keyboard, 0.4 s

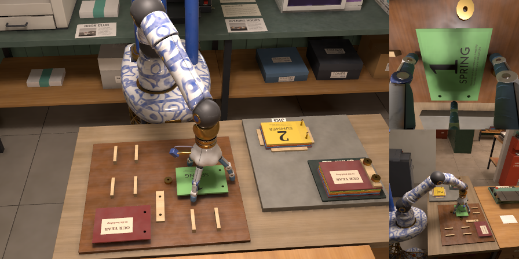R 31 958 866, 0 100 -1, 43 1 90, 142, tips 0 -82 147, 71 41 147, -71 41 146. Base. Camera 995, 0 66 75, 100 0 0

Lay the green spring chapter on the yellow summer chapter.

> x13 thumb 0 8 2 index -11 -6 4 middle 7 -4 1
